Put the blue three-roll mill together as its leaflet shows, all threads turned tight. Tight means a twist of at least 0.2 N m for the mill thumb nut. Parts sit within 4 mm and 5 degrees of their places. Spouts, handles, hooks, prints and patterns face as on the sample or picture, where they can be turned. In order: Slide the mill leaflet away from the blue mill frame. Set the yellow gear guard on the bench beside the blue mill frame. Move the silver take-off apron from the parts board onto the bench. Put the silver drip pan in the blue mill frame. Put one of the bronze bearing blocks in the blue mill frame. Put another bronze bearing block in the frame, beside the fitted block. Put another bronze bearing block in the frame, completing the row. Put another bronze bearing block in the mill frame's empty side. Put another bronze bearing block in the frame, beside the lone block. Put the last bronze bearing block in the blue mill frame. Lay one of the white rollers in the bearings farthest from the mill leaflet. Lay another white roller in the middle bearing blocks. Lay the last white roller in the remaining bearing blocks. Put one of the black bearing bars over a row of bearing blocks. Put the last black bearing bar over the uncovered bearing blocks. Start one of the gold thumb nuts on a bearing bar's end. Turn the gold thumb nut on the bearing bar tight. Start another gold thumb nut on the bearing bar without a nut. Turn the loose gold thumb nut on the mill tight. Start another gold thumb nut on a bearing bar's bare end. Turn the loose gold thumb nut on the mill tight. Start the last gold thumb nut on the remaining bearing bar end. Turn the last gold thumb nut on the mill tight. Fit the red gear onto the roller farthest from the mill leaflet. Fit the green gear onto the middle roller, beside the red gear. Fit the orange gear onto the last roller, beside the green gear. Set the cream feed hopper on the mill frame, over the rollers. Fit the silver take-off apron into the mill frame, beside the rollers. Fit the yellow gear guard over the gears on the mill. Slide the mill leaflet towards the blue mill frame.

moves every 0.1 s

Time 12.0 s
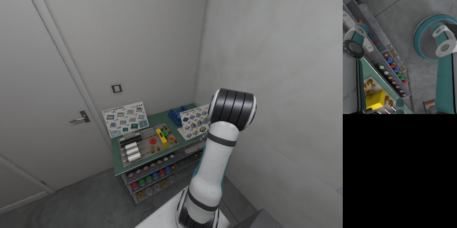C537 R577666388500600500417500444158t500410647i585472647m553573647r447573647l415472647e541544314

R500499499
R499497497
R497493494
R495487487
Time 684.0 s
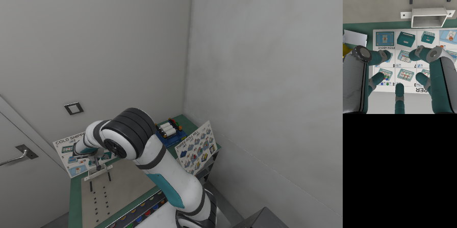C537 R385665361478584549414459532064t500460647i537488646m523533647r476532646l462488647e478551298

R481532498490514496500
R481531497489514497500
R482531498489514497500
R482531498488513498500
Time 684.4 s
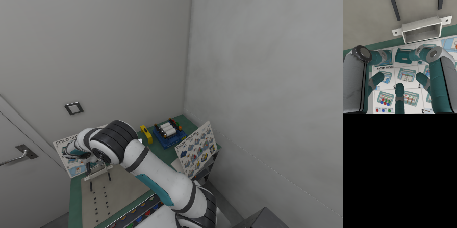C537 R376680359493592537422472556064t500460647i537488646m523533647r476532646l462488647e463565303

R483530498488512499500
R483529499487512499500
R483529499486512499500
R483530499486511500500
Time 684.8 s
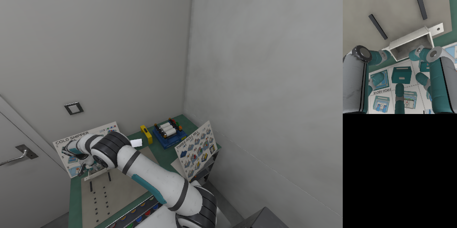C537 R368694358501598518434487574064t500460647i537488646m523533647r476532646l462488647e453583310

R485528499487510501500
R487524499488509502500
R491517499491506502500
R495510500494503502500
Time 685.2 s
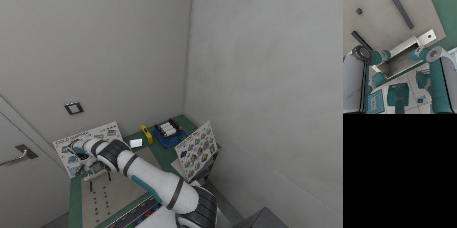C537 R363704357501600502443499582064t500460647i537488646m523533647r476532646l462488647e448600315

R498504500497502501500
hold
hold
hold
hold
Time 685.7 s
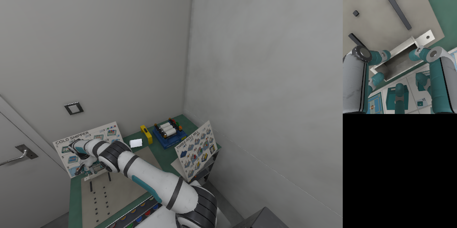C537 R362704357500600500444500583064t500460647i537488646m523533647r476532646l462488647e448603316

hold
R504498500
hold
hold
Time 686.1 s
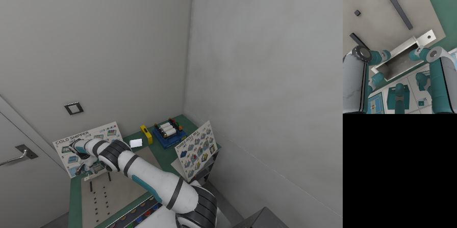C537 R363704357500600500444500583064t500460647i537488646m523533647r476532646l462488647e448602316

R501499500
hold
hold
R501501500
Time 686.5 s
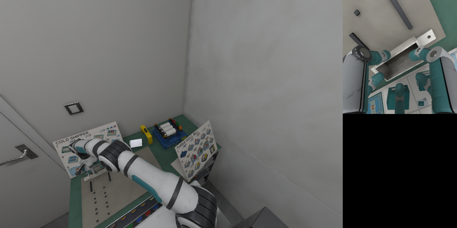C537 R363705357500600500444500583064t500460647i537488646m523533647r476532646l462488647e448602316

R501504501
R501509501
R501512500499501501500
R501512500
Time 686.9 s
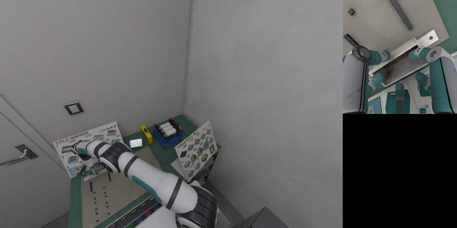C537 R362709357500600499445500583064t500460647i537488646m523533647r476532646l462488647e447606317

R501509501
R501507500
R502503499
R502500499
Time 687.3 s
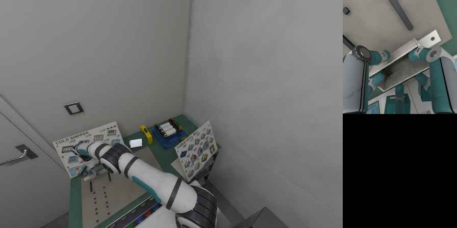C537 R362712357500600499445500583064t500460647i537488646m523533647r476532646l463488646e447608317

hold
Rt500502500i500500501m499499500r501499500l501500500
Rt500505500i496501500m497496500r503496500l504501500
Rt500509500i493503500m495493500r505493500l508502500
Rt500505500i495502500m496494500r503496500l504501500
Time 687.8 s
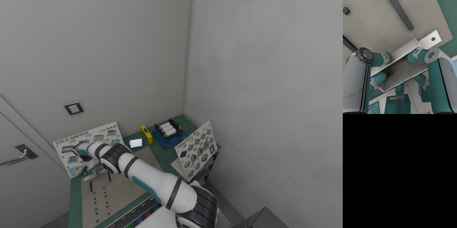C537 R362712357500600499445500583053t500466647i533489646m520528647r479528647l468489646e447608317

Rt500505500i496502500r503496500l504502500
Rt500500499i496501500m501500500r500501500l504502500
Rt500509496i490503496m493490495r507490495l510504496
Rt500517492i480506490m486481489r514481489l520506490
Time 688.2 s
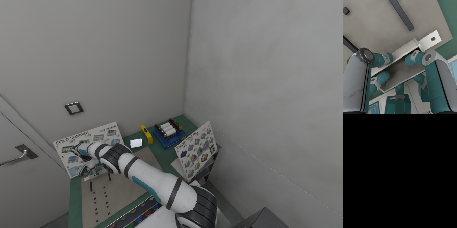C537 R362712357500600499445500583049t500467646i525492645m519526646r481526646l475492645e447608317

Rt500523489i475508485m482474484r518475484l525508485
Rt500524489i482506489m484477486r515478487l518506489
Rt500524489i492503496m488479488r512480489l508503496
R501497500i500500501m489481489r511481490l500500501
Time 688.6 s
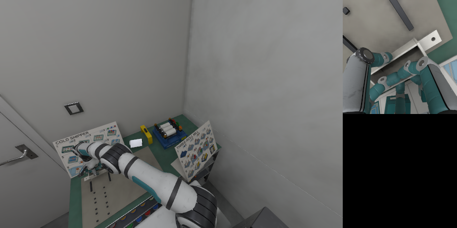C537 R362712357500600499445500583044t500465647i507498634m515523644r485523644l493498634e447608317

R501495500i501499502m490481490r510482490l499499502
R502491500t500523490i502499502m491482491r508483491l499499502
R502487499m492483491l498499501
R502484499t500522490i502499501m493483491r506484492l498499501
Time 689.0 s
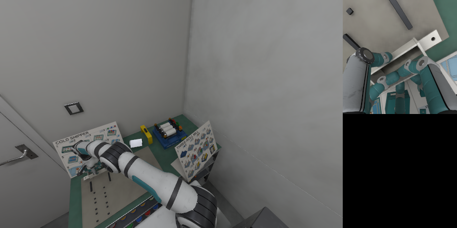C537 R362708357500600499445500583044t500465647i509497636m516523645r484523644l492497636e447606317

R502483500t500522491i502499501m494483492r506484493l498499501
R501485500t500521491i502499501r505484493l498499501
R501490500m495484493
Rr504484493
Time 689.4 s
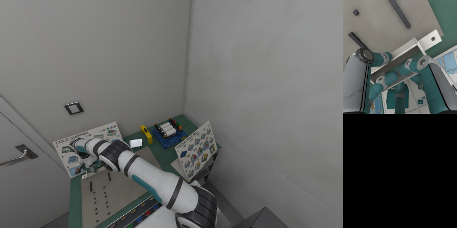C537 R362704358500600499445500583045t500465647i510496637m516523645r484522645l490497637e448603317

R502497499t500522491
R502498499t500522490m495483492
hold
Rt500523490m496482493r504483493l501500500 B500499500
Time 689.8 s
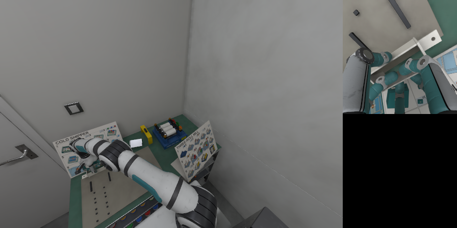C537 R362703357500600499445500583045t500464647i511496637m516523645r483522645l489496637e448602317

B500495500
Ri499500500 B501490500
B501490500
Ri501500500m497483492r502483493l499500500
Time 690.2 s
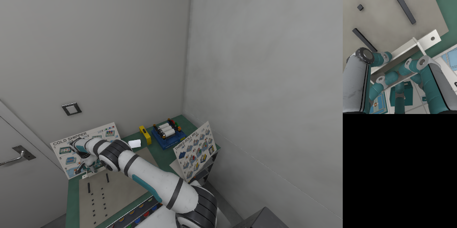C537 R362703357499600499445500583045t500464647i510496637m516522645r483522645l490496637e447602316

Rt500522490m498483492r501484493
Ri502500501m499483493r501484494l498500501
hold
Rt500524489i498501499m498482492r502483493l501501499
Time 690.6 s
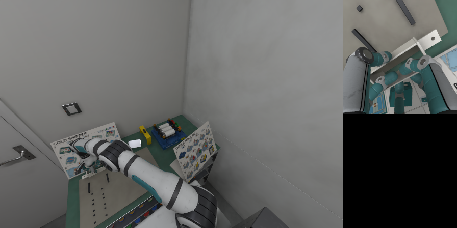C537 R362703357500600499445500583045t500464647i512496638m517522645r483521645l489497638e448603317

hold
hold
Rt500525489m498481492r502482493l502500500
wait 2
R506494503m500481493r500482493
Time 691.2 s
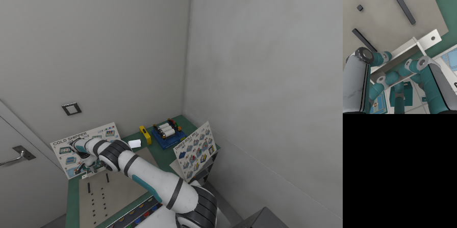C537 R362703357500600499445500583044t500464647i509497637m517521645r483521645l491497637e448602317

R511489507i501500501m500482493r499483493l499500500
R519482514
R526476519
R531470523t500524490i501499501m500483494r499484494l498499501
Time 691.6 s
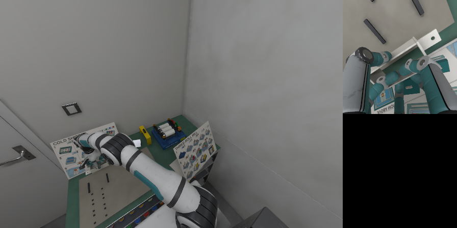C537 R369697363499600500445500583045t500464647i510497637m517521645r483521645l491497637e453593319

R535467526
R535466526
R535467526
R536470527499499499500
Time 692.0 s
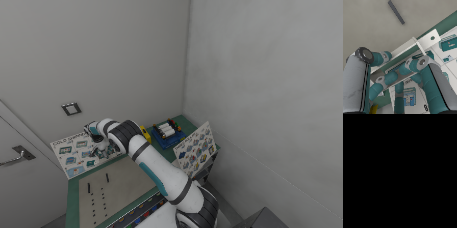C537 R384682375499600499445500583045t500463647i511496638m517521645r483521645l489496638e462579322

R537473528i501500500m501484493r499485494l499500500
R538480530
R541488531
R542494532
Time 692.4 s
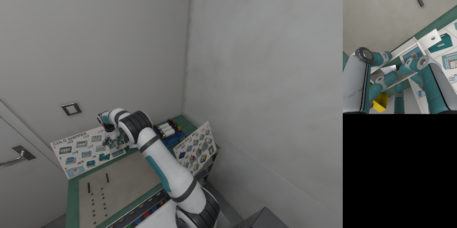C537 R401674389500600498444501583045t500463647i511496638m517521645r483521645l488496638e471572327

R542497532t500525488i499500499m500483493r500484493l501500499
R543499532
R543499533t500526488i498501499m500482493r500483493l502501499
R543498533t500527487i498501499m499481492r500482493l503501499
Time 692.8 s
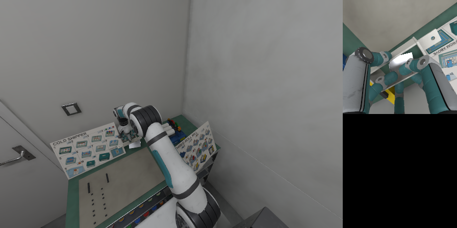C537 R419674404500600498444501583045t500464647i511496637m517521645r483521645l489496637e480570333

R544498533t500528487i497501498m498480491r501481492l504501498
R544499533500499500500m499480491
R543499533m499480492r500481493l501500500
R542499533t500527487i500500501m500481492r500482493l499500501
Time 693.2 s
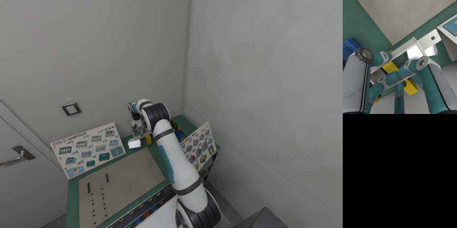C537 R437674419500600498443501582045t500464647i508497636m517521645r483521645l493497636e487571340

R543499532
R543500532i502499501
R543501533t500526488m500482493l499500501
R543502533500500499500r499483494
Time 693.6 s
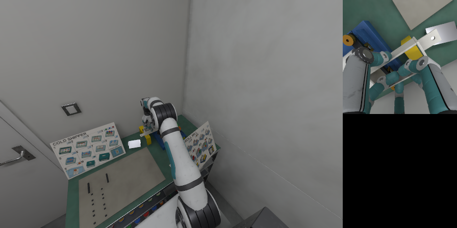C537 R456674434500600498443501582045t500464647i509497637m517521645r483521645l492497637e495576347

R543502532
R542503532
R542504532
R539504529
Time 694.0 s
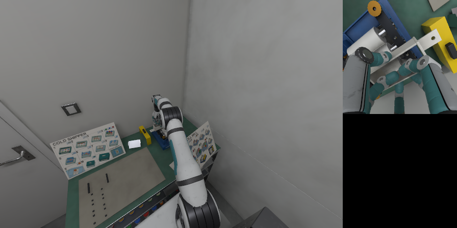C537 R475676449500600498443502582045t500464647i510497637m517521645r483521645l491497637e502586356

R534503525
R524502518500499500500
R514501510
R507499504
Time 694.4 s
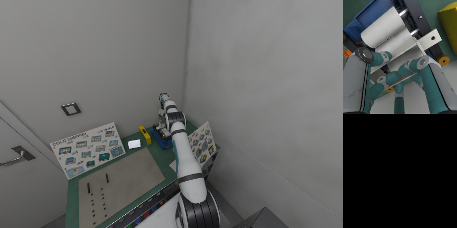C537 R485678457500600497443502582045t500464647i510497637m517521645r483521645l491497637e507597361

hold
hold
Rr500483493
Rl499500500
hold
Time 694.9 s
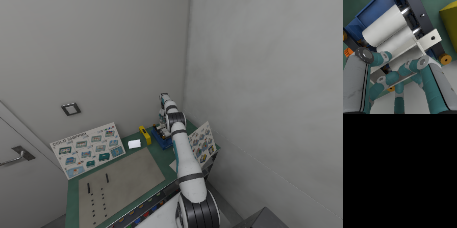C537 R486678458500600497443502582045t500464647i510497637m517521645r483521645l491497637e507597361

R499499498
R498499498
hold
R500498498
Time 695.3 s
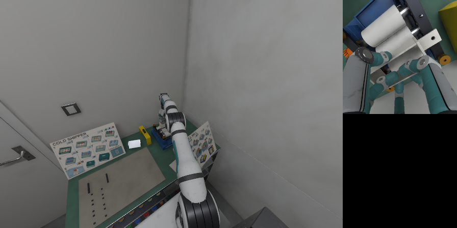C537 R485678458500600497442502582045t500464647i510497637m517521645r483521645l490497637e507597361

hold
hold
R500500498
R499502499
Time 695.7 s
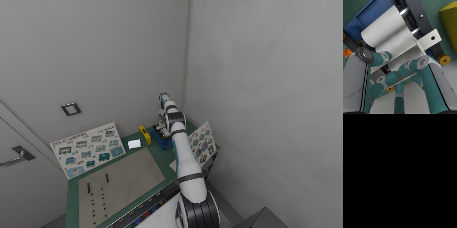C537 R485678458500600498443502582045t500464647i510497637m517521645r483521645l490497637e507597361

R498504499
R497506498
R498507498501500499500
R499507498
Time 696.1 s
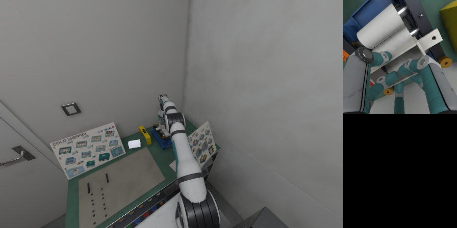C537 R484681458501600498442502582045t500464647i510497637m517521645r483521645l490497637e506598361

R500506498
R500507498
R499506498t500527487i499500499r500482492l501500499
R499506498
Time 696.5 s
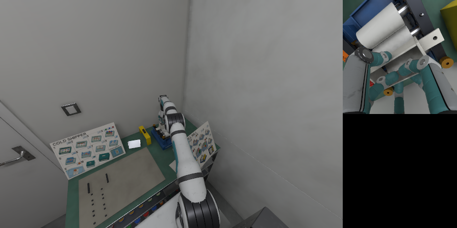C537 R484682458501600498442502582044t500463647i510497636m517521644r483521645l491497637e506599362

Rt500528487i498501499m500482493r500481492l502500499
Rt500529486i497501499m500480492r501480491l503501498
hold
Rt500530485
hold
R499503497
